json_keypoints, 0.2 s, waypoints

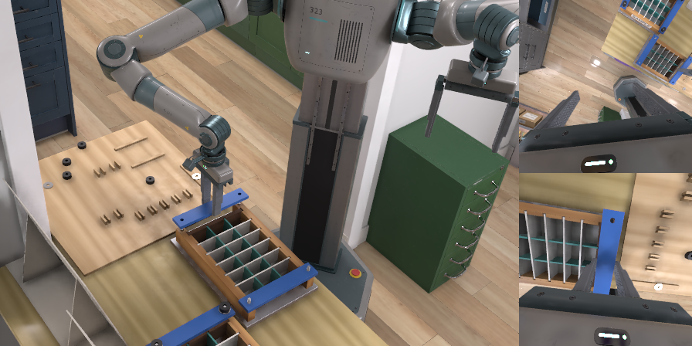R 465 -223 966, 0 0 -100, -59 -80 0, 41. L 576 359 1454, 0 0 -100, 0 -100 0, 128. Base. Camera 1837 224 2320, -74 -17 -65, -28 96 7
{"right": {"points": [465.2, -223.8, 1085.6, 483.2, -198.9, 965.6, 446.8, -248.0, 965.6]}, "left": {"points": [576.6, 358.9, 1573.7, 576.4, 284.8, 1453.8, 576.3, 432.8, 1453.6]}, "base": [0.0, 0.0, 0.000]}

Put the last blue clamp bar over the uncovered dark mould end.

{"right": {"points": [466.6, -223.5, 1085.3, 480.7, -203.4, 965.1, 450.2, -244.5, 965.5]}, "left": {"points": [576.7, 359.0, 1573.7, 576.3, 284.8, 1453.8, 576.2, 432.8, 1453.6]}, "base": [0.0, -0.1, 0.000]}
